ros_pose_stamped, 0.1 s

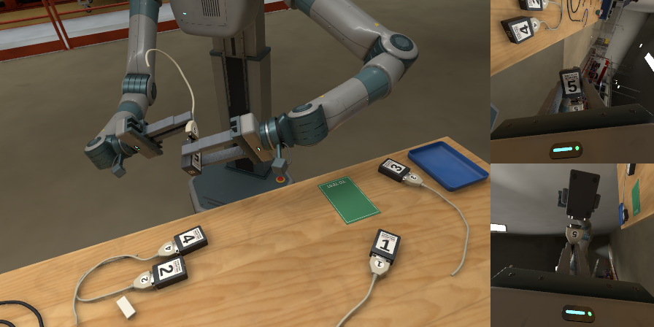R 550 207 237, -43 84 32, -45 11 -89, 8. L 632 267 202, 35 -89 -30, 46 -12 88, 49. Camera 1059 636 645, -66 -37 -65, -43 90 -7
right_pose: {position: {x: 0.5501, y: 0.2071, z: 0.2370}, orientation: {x: -0.581, y: -0.032, z: 0.327, w: 0.745}}
right_gripper: {position: 0.0081}
left_pose: {position: {x: 0.6318, y: 0.2671, z: 0.2024}, orientation: {x: 0.748, y: 0.303, z: -0.004, w: 0.590}}
left_gripper: {position: 0.0490}

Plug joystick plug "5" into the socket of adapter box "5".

right_pose: {position: {x: 0.5542, y: 0.2095, z: 0.2346}, orientation: {x: -0.577, y: -0.036, z: 0.326, w: 0.748}}
right_gripper: {position: 0.0001}
left_pose: {position: {x: 0.6319, y: 0.2672, z: 0.2025}, orientation: {x: 0.748, y: 0.302, z: -0.003, w: 0.591}}
left_gripper: {position: 0.0390}
